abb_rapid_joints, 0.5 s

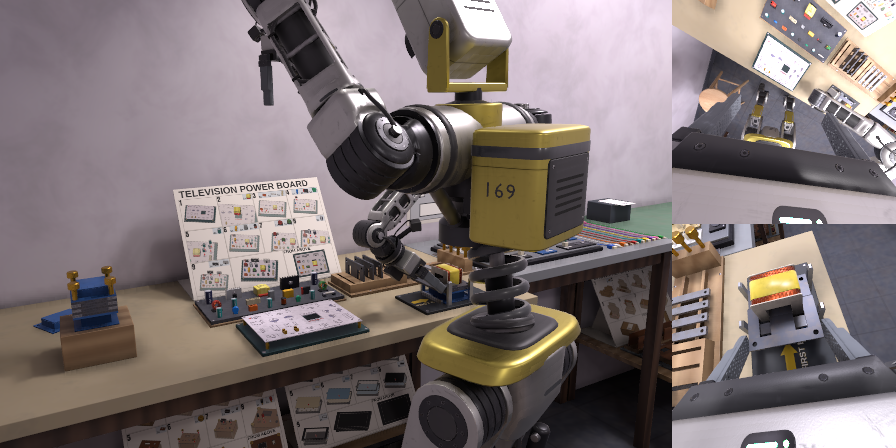R joints 84 30 -128 103 -100 100 7, 317 -291 57, -24 -72 -66, -95 31 0, 96. L joints 142 1 -120 60 -34 98 -132, 441 10 492, 0 0 -100, 0 -100 0, 110. Torso joints 463. Base. Camera -434 782 489, 68 -70 -22, -72 -70 -2
T_ROB_R: MoveAbsJ [84.3,30.2,-128.5,103.2,-100.2,100.1,7.2], vmax, fine, tool0;
T_ROB_R: g_MoveTo 95.8;
T_ROB_L: MoveAbsJ [141.6,1.5,-120.0,59.7,-33.6,98.1,-132.1], vmax, fine, tool0;
T_ROB_L: g_MoveTo 110.0;
Set_torso [462.7];
Set_base [0.0,0.0,0.0];

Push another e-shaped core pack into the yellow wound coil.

T_ROB_R: MoveAbsJ [84.6,31.5,-129.1,104.3,-100.9,99.9,7.1], vmax, fine, tool0;
T_ROB_R: g_MoveTo 86.0;
T_ROB_L: MoveAbsJ [141.6,1.5,-120.0,59.8,-33.6,98.1,-132.1], vmax, fine, tool0;
Set_base [-0.1,0.0,0.0];
